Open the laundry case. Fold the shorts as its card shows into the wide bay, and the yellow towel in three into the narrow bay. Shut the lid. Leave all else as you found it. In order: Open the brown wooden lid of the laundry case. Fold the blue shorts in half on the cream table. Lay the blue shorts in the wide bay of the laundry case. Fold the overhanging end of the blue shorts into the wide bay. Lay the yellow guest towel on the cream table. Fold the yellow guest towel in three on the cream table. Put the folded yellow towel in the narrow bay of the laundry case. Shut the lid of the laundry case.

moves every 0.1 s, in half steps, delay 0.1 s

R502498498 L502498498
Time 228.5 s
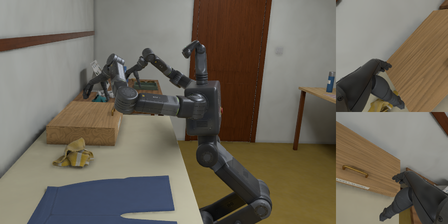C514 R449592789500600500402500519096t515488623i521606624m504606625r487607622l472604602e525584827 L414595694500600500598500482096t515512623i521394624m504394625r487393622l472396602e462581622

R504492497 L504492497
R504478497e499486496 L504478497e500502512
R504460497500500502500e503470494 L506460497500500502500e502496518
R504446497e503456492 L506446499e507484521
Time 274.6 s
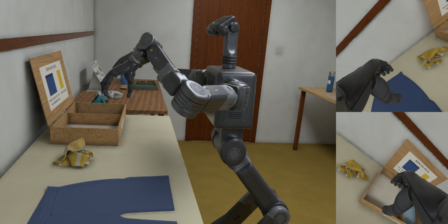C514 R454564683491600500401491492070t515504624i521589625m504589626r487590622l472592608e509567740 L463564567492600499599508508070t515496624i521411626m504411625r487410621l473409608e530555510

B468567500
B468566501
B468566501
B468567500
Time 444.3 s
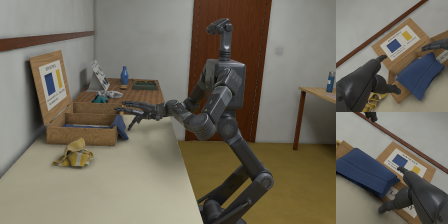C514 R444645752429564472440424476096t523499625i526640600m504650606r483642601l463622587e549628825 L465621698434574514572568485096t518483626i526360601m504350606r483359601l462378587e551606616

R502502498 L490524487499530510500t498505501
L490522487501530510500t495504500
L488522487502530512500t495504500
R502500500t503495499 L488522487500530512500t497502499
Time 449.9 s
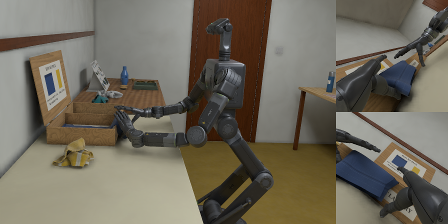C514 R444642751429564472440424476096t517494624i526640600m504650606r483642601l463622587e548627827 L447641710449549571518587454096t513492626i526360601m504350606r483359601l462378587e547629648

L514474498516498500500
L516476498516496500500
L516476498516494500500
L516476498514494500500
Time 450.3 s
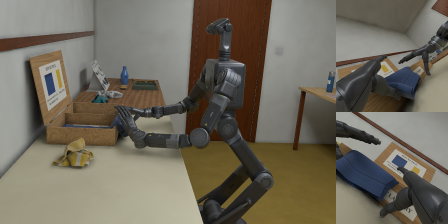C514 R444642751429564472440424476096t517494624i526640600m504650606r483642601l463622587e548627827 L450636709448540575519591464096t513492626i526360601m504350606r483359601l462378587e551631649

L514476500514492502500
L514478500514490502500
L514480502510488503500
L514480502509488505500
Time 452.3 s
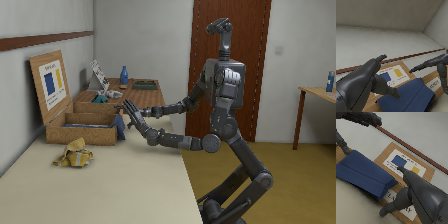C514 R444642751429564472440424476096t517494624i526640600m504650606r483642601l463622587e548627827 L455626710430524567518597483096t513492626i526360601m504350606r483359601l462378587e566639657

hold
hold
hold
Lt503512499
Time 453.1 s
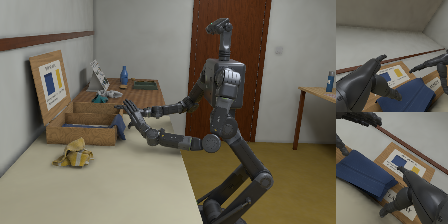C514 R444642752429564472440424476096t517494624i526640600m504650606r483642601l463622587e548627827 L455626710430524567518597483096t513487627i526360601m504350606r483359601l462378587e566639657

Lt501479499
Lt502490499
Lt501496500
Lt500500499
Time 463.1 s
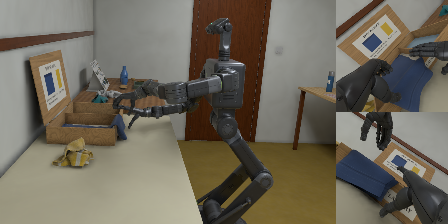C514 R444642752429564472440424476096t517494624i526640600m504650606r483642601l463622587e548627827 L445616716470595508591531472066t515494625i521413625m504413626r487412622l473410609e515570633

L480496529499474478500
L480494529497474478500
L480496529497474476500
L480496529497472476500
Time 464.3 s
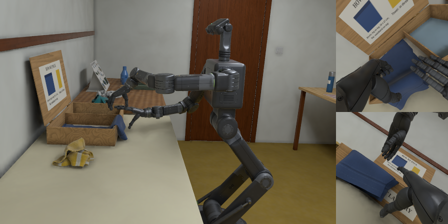C514 R444642752429564472440424476096t517494624i526640600m504650606r483642601l463622587e548627827 L438615727500600500600500507066t515494625i521413625m504413626r487412622l473410609e504566660

L500534500t501491500i500505500m500503500
L500546498t500499500i500502500m500502500r500502500l500501500e501518504
L500546498t500494500i500504500m500502500r500501500l499500500
L500544500t500501500i501500500
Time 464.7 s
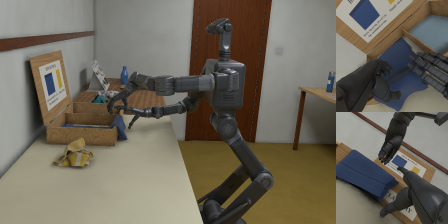C514 R444642752429564472440424476096t517494624i526640600m504650606r483642601l463622587e548627827 L437624728500600500600500507060t515490625i521416625m504415626r487415622l473413609e504569661

L500544500i501500500
L500544498i500499500
L502542498
L502526500
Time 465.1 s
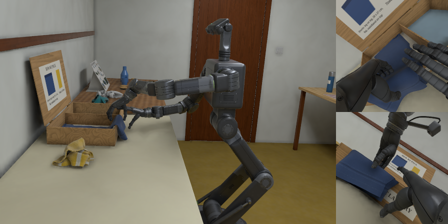C514 R444642752429564472440424476096t517494624i526640600m504650606r483642601l463622587e548627827 L437634728500600500600500507060t515490625i521416625m504415626r487415622l472413609e505575662

hold
hold
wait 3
L501496496
hold
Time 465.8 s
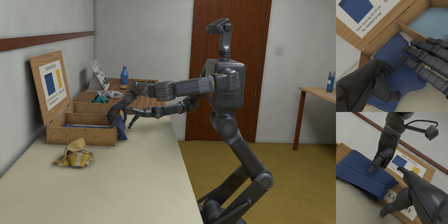C514 R444642752429564472440424476096t517494624i526640600m504650606r483642601l463622587e548627827 L437635728500600500600500507060t515490625i521416625m504415626r487415622l472413609e505576662

hold
hold
L504498499500498502500t500496500i500505500m500505500r500505500l500505500
hold
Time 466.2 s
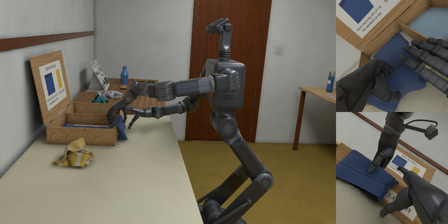C514 R444642752429564472440424476096t517494624i526640600m504650606r483642601l463622587e548627827 L437635728500600500600500507058t515490625i521416625m504416626r487416622l472415609e505576662

L504500499t500496500i500505500m500505500r500505500l500504500
Lt500496500i500505500m500505500r500505500l500504500
L502498500t500496500i500505500m500505500r500505500l500505500
Lt500496500i500505500m500505500r500505500
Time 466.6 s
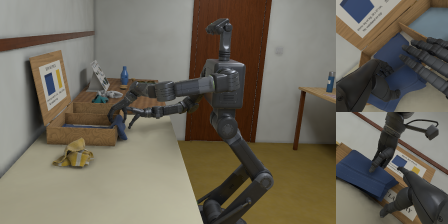C514 R444642752429564472440424476096t517494624i526640600m504650606r483642601l463622587e548627827 L437635728499600500600501508046t515484625i521423625m504423626r488423622l472421609e505576662

Lt500496500i500505500m500506500r500505500l500504500
Lt500496500i500505500m500506500r500505500l500505500
Lt500495500i500505500m500506500r500506500
Lt500495500i500505500m500506500r500506500l500505500
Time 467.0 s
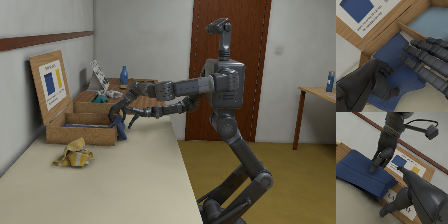C514 R444642752429564472440424476096t517494624i526640600m504650606r483642601l463622587e548627827 L437635728499600500600501507035t515480625i521429625m504429626r488429622l472427609e505576662

Lt500495500i500505500m500506500r500506500l500505500
Lt499495500i500505500m500506500r500506500l500505500
Lt499494500i500506500m500507499r500506500l500505500
Lt500494500i500506500m500507499r500506499l500505500
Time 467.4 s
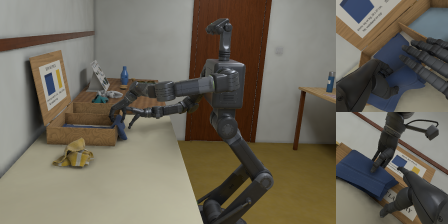C514 R444642752429564472440424476096t517494624i526640600m504650606r483642601l463622587e548627827 L437635728499600500600501507023t515473625i521435626m504435626r487435622l472433609e505576662

Lt500494500i500506500m500507499r500507499l500506500
Lt500494499i500507499m500507499r500507499l500506500
Lt500494499i500507499m500507499r500507499l500506500
Lt500494500i500507500m500508499r500507499l500506500
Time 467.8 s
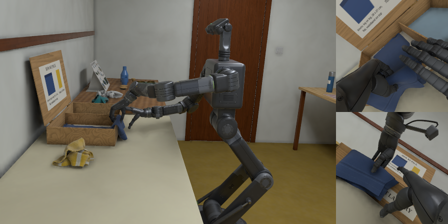C514 R444642752429564472440424476096t517494624i526640600m504650606r483642601l463622587e548627827 L437635728499600500600501507015t515469625i521440626m504439627r487439623l472439610e505576662

Lt500499500i500507500m500502499r501503499l501506500
Lt500498499i500509499l501507499
Lt500492498i499507498m500506498r501504499l501508499
Lt500489497i499507497r500503499l501506499
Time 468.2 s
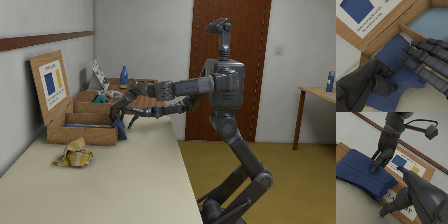C514 R444642752429564472440424476096t517494624i526640600m504650606r483642601l463622587e548627827 L437635728499600500600501507014t515472625i522443627m504441626r488441622l472444610e505576662

Ll501503499
Lr500503499l501504499
Lr500502499l501503499
Lt500489498
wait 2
L504500497500498498500t500488497
L501498496t500487497m501505498
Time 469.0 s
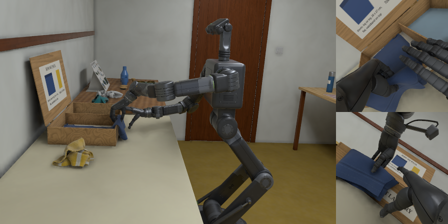C514 R444642752429564472440424476096t517494624i526640600m504650606r483642601l463622587e548627827 L437635728500600500600500507013t515471626i521443626m503442627r487441622l472444610e505575663

L501496496i500507498
L501494496500496500500
L502492498
L502490498
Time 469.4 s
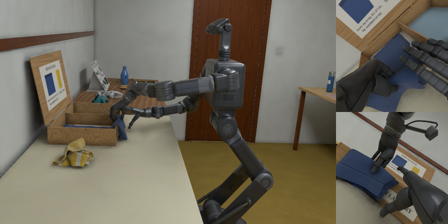C514 R444642752429564472440424476096t517494624i526640600m504650606r483642601l463622587e548627827 L437634728501600500600499508014t516472626i522444626m504443627r487441622l472444610e505575663

L504488497
L504486497i499506498
L504486497
L502488498
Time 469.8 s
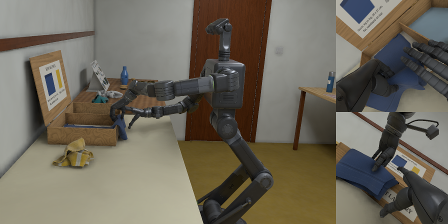C514 R444642752429564472440424476096t517494624i526640600m504650606r483642601l463622587e548627827 L437633728500600500600500508013t515471626i522443626m504442627r487441622l472446610e504575663

L502488498
L502488500
L502488500
L502488498
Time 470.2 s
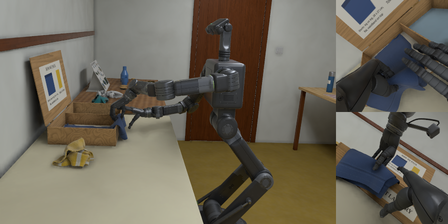C514 R444642752429564472440424476096t517494624i526640600m504650606r483642601l463622587e548627827 L437632728500600500600500509013t515471626i521443626m504442627r487441622l472447609e504574663

L502488498
L502488498
L502490498
L502490498
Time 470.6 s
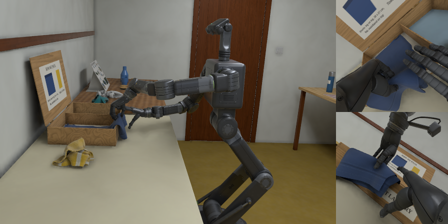C514 R444642752429564472440424476096t517494624i526640600m504650606r483642601l463622587e548627827 L437630728500600500600500509011t515470626i521444626m504443626r487443622l473447609e504573663

L502492498
L502492498e498490500
L502492498
L502490500
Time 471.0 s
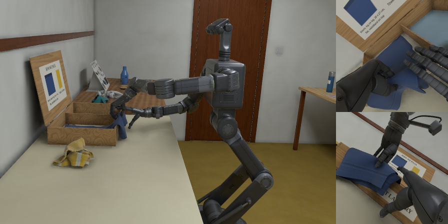C514 R444642752429564472440424476096t517494624i526640600m504650606r483642601l463622587e548627827 L437629728500600500600500509009t515469625i521445626m504444626r487443622l473447609e504572662

L502490500
L502490500
hold
hold
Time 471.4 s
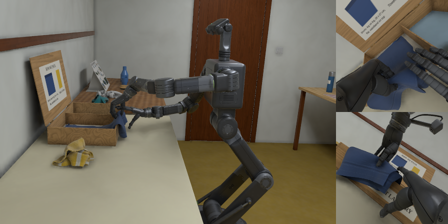C514 R444642752429564472440424476096t517494624i526640600m504650606r483642601l463622587e548627827 L437628728500600500600500509007t515467625i521445626m504444626r487443621l473447609e504571663

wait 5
R514488498499500504500t498503501i496462524m500452520r504460521l508482515 L498496498501502494500t501486496i499507498m500504498r500501500
R524480499497502508500t498508500i495447525m500445519r504454521l509475519 L496494497500502486500t502479493i499511496m500506497r500502499l500501500
R530478498497502508500t498509501i496453519m500454512r503461514l508477516 L494492497500502484500t503476491i499513495m500507497
R528478498497502508500t499506500i499476504r501483502 L494492497502500484500t503475491r501502499
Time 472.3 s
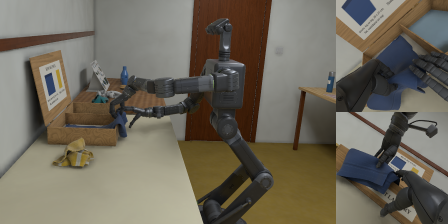C514 R447639752427562471443421478087t515499624i522600624m504603625r487603621l471603603e552629827 L436628728507600500599493508005t515466625i521446626m504445626r487444621l472448609e504571665

R528478496497504508500m500491500r501489500l501493503 L492492497502500484500m500507497l500501500
R527480494497504508500t500494500i499500500r500494500l500492503 L492494497502502482500i499513495
R525484491497504510500t500495500i500498500m500499500r500493500l500492502e528514484 L490494497502502482500m501508497r500501500
R522490487497504510500t500492498i500499500m500498500r500498500l500495501e531518476 L492498499502500484500l500501500
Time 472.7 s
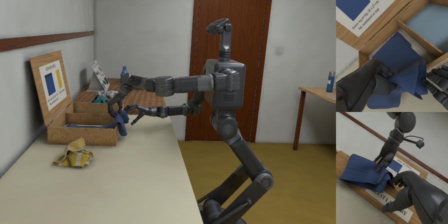C514 R452635751422557472447418481072t515501626i521587625m504590625r487589621l472591608e558632825 L435627727520598501598480507004t515465625i522447626m504445626r488445621l472449609e503570670

R522492485497506510500t500502499m500495500r500497500e532522467 L492498499502500484500
R522492485497506510500t500508499m500495500 L494500497500500484500m500508496
R520492485497506510500t500510499m500496500 L492498497500500484500l500501499
R518492487497506510500t500505501i500493500m500497500r500494500l500495500 L492498499502500484500t502475490
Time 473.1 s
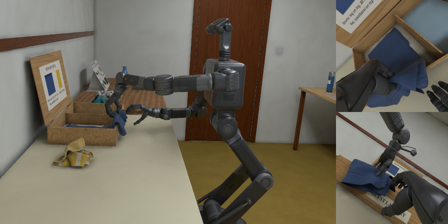C514 R456634749418550474452413484068t515503625i521585625m504586625r487586621l472588609e565636819 L433627727532595502595468506004t515465625i522447626m504446626r488445621l472449609e503570679

R513494492497504506500t500501500i500499500m500499500r500499500l500499500 Lr500501500
Rt500502500i500501500r500501500l500501500
Rm500501500l500501500
Rl500501500 Lr500501499
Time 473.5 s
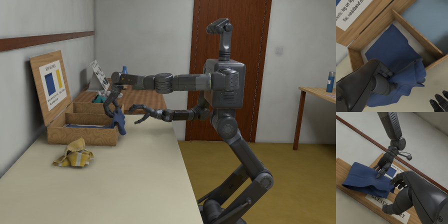C514 R458633748415547475455412487062t515507625i521584625m504585625r487585622l472587609e567637816 L432627728537593503593463506004t515465625i522447626m504446626r488445621l472450608e503569683

Rl500501500
hold
hold
R503498496
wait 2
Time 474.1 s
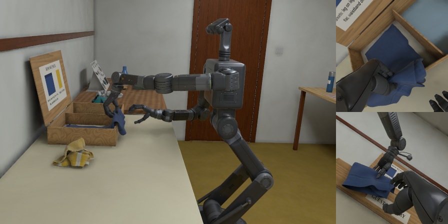C514 R458633747415547475455412487061t515509624i521585625m504585625r487586621l472588609e567637816 L432627727537593503593463506004t515465625i522447626m504446626r488446620l472450608e503569683

hold
L498498498499500504500
L496500497499500510500
L494500497500500512500
L494502497500498514500
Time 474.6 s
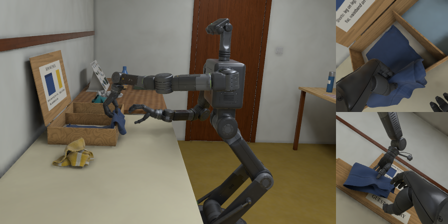C514 R458633747415547475455412487061t515509624i521585625m504585625r487586621l472588609e567637816 L431627727533594502594467506004t515465625i522447626m504446626r488446620l472450608e503570680

L494502499498498514500
L494502497498500514500
L492500497500500512500
L492500499500500512500
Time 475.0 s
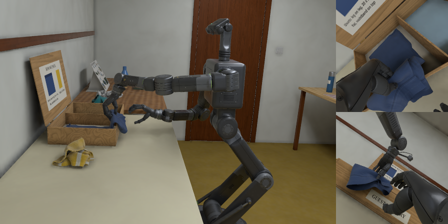C514 R458633747415547475455412487061t515509624i521585625m504585625r487586621l472588609e567637816 L429628727523597501597477507004t515465625i522446626m504446626r488446620l472450608e503571677

L494502499500500514500
L496502497500500512500t502476491
L497500496499500508500
hold
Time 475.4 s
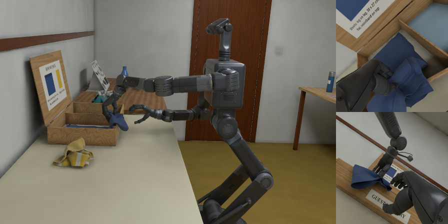C514 R458633747415547475455412487061t515509624i521585625m504585625r487586621l472588609e567637816 L427629727515599501599485507004t515465625i522446626m504446626r488446620l472450608e503572674

hold
L502498500
hold
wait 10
R499496494500500502500 L506496499e499492496
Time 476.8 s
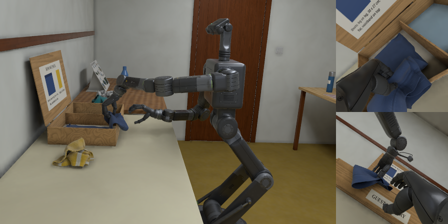C514 R458633747415547475455412487061t515509624i521585625m504585625r487586621l472588609e567637816 L427629727515599501599485507004t515465625i522446626m504446626r488446620l472450608e503572675

R497494490499498504500 L510496499
R494492489499498504500 L512496498500500498500
R495494491499498504500 L512496500
R495494491499498504500 L512496500502500498500
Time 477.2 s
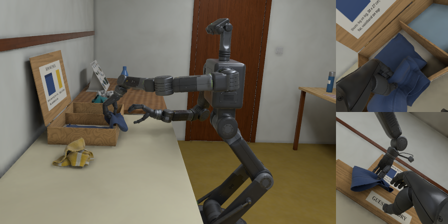C514 R457632746414545474457411487061t515509624i521585625m504585625r487586621l472588609e566637815 L428629727516599501599484507004t515465625i522446626m504446626r488446620l472450608e503571673

R495492491499498506500 L512496500
R494492489499498506500 L514498500502500498500
R495494491 L512498500
R497494494500498502500 L508498499500500498500
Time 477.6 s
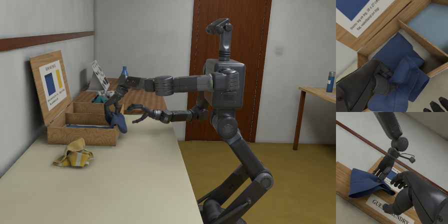C514 R455631744413541472461409487061t515509624i521585625m504585625r487586621l472588609e564638813 L431629727517599501598483507004t515465625i522446626m504446626r488446620l472450608e503571672

hold
hold
hold
hold
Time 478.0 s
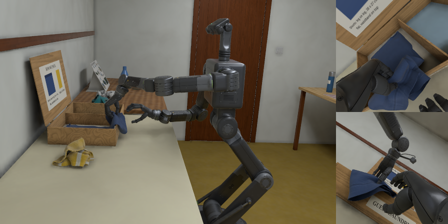C514 R455631743413541472461409487061t515509624i521585625m504585625r487586621l472588609e563637814 L431629727517598501598483507004t515465625i522446626m504446626r488446620l472450608e503571672

hold
L504498499
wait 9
R496496501500496500500
R490496503500492500500
R487494506500488500500
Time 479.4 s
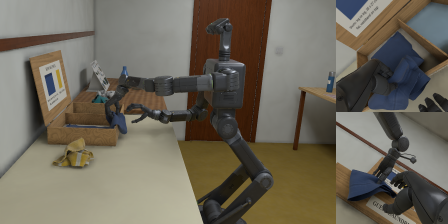C514 R454631743414541470462409486061t515509624i521585625m504585625r487586621l472588609e562637815 L431629728517598501598483507004t515465625i522446626m504446626r488446620l472450608e503571672

R488494504500488500500
R488494504500488500500
R488494504500488500500
R486494504500488500500
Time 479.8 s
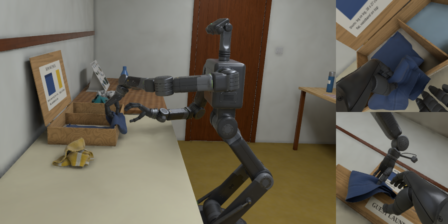C514 R451630744417541463463409483061t515509624i521585625m504585625r487586621l472588609e557634820 L431629728517598501598483507004t515465625i522446626m504446626r488446620l472450608e503571672

R486494504500488500500
R486494504500490500500
R486494502500490500500
R483494496500488500500
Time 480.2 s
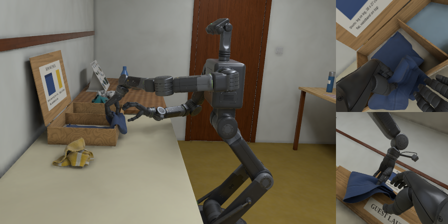C514 R448629745420541456464409481061t515509624i521585625m504585625r487586621l472588609e551629825 L431629728517598501598483507004t515465625i522446626m504446626r488446620l472450608e503571672

R479492491500488500500
R474492489500488500500
R474490487500488500500
R476488487500490500500
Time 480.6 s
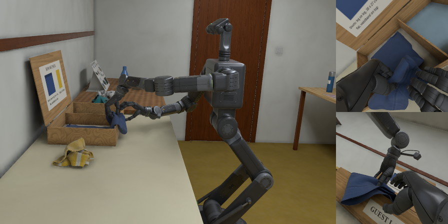C514 R443628743424541449466409478061t515509624i521585625m504585625r487586621l472588609e541623828 L431629728517598501598483507004t515465625i522446626m504446626r488446620l472450608e503571672

R480486485500492500500
R484478486
R488474487
R495480491
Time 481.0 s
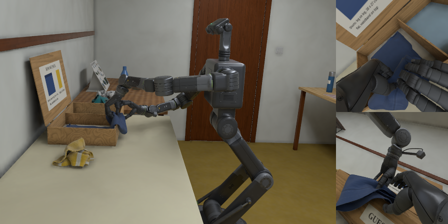C514 R439625741426541446467409476061t515509624i521585625m504585625r487586621l472588609e536621827 L431629728517598501598483507004t515465625i522446626m504446626r488446620l472450608e503571672

hold
hold
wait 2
Rt500505500i500495500m500495500r500495500l500494500
hold
